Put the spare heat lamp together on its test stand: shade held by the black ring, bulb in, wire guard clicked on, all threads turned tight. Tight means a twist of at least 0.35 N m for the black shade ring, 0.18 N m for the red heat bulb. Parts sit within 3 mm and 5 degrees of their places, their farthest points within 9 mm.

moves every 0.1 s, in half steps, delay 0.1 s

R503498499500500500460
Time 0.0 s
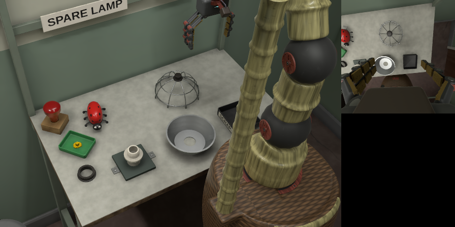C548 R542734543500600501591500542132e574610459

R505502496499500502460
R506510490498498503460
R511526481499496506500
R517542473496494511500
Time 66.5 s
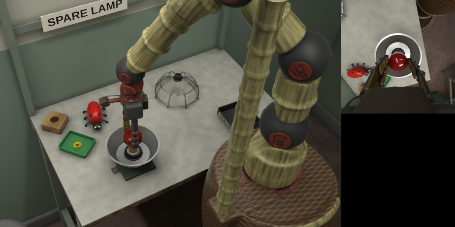C548 R481775473500600500516500401062e541623450

R501498498500530500500
R504498498500528500500
R503496499500516500500
R503496499
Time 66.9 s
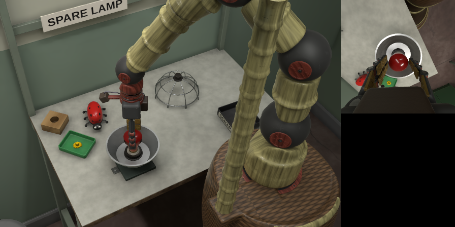C548 R482775473500600500496500400068e541623450

hold
hold
R503496499500502500500
R504496498500500500500
R503498499500484500500
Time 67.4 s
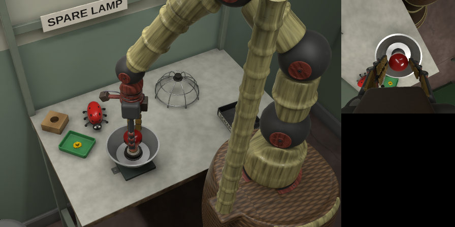C548 R481775473500600500494500400068e541623450

R503498499500462500500
R503496499500430500500
R503496499499404502500
R503496499499394502500
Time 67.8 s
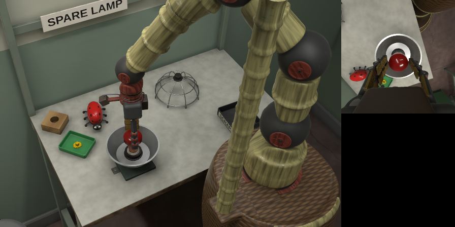C548 R481775473500600500533500406068e540623450

R503496499500392500500
R503496499500390500500
R501498498500390500500
R503498499500392500500
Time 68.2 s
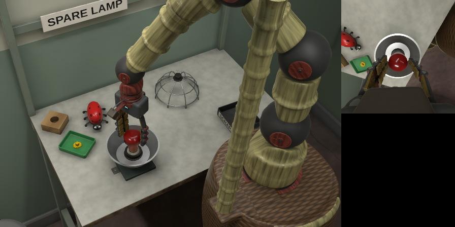C548 R481775473500600500587500450068e540623450

R503496499499392502500
R503496499499392502500
R503496499500392500500
R504498498500390500500
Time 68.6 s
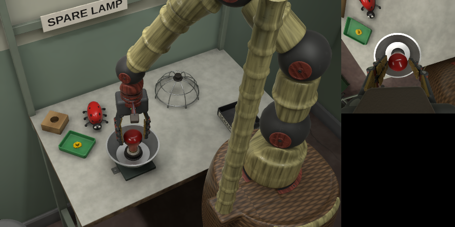C548 R481775473499600500592501538068e541623450

R503498499500390500500
R503496499500392500500
R503496499500392500500
R503496499500392500500
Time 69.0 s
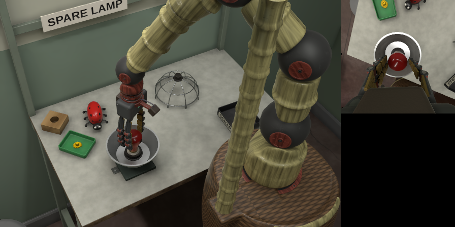C548 R481775473500600500535500594068e541623450

R503498499500392500500
R503496499500390500500
R503496499500390500500
R503496499500392500500
